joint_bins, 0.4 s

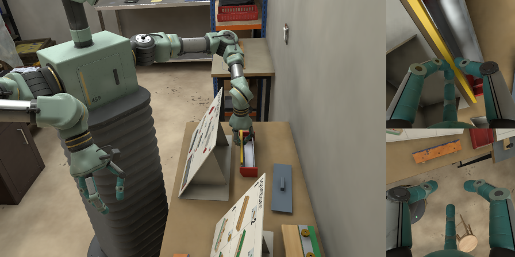R joints 127 48 -125 123 -120 77 -34, 506 -246 333, 42 -3 -91, -7 -100 0, 49, tips 0 -33 147, 28 17 147, -28 16 146. L joints 71 73 -98 111 -129 81 62, 375 418 75, -1 1 -100, 72 69 0, 3, tips 0 15 145, 7 -5 144, -4 -5 145. Torso joints 490. Base. Camera 1077 -428 909, -63 53 -56, 68 73 -7

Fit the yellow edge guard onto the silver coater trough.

128 128 128 128 128 128 128 88 128 128 128 128 128 128 128 128 128 125 124 127 126 124 127 131 34 128 128 128 128 128 128 128 128 128 128 128 128 128
